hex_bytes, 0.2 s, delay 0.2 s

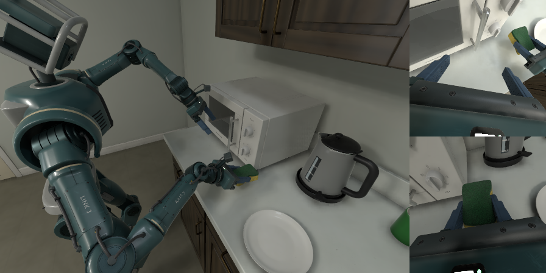R 143 506 503, 81 42 41, 45 -1 -89, 52. L 26 397 697, 62 78 -12, -19 0 -98, 110. Camera 1494, 0 55 83, 100 0 0

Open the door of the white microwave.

8008008008008008008BA81980F82981B8277D3000
